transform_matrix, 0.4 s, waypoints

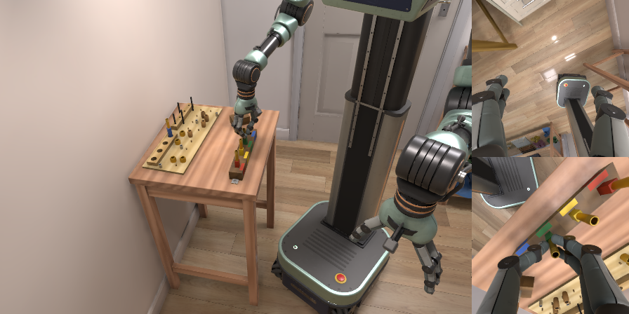R 231 -318 89, 7 -1 -100, 98 -16 7, 4, tips 0 -11 146, 12 10 147, -12 12 147. L 524 335 269, 0 0 -100, 0 -100 0, 126, tips 0 75 145, 12 -74 147, -12 -74 147. Base. Camera 972 410 850, -52 -56 -65, -69 72 -6
right matrix: 0.164 0.984 0.074 0.231 0.987 -0.163 -0.010 -0.318 0.003 0.075 -0.997 0.089; gripper: 0.004; thumb: 0.000 -0.011 0.146; index: 0.012 0.010 0.147; middle: -0.012 0.012 0.147
left matrix: 1.000 0.000 -0.002 0.524 0.000 -1.000 -0.001 0.335 -0.002 0.001 -1.000 0.269; gripper: 0.126; thumb: 0.000 0.075 0.145; index: 0.012 -0.074 0.147; middle: -0.012 -0.074 0.147
base: 0.000 0.000 0.000

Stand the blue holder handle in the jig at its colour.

right matrix: 0.164 0.984 0.074 0.234 0.986 -0.164 -0.010 -0.318 0.003 0.075 -0.997 0.104; gripper: 0.021; thumb: 0.000 -0.020 0.146; index: 0.012 0.019 0.147; middle: -0.012 0.020 0.147
left matrix: 1.000 0.000 -0.001 0.524 0.000 -1.000 -0.001 0.335 -0.001 0.001 -1.000 0.269
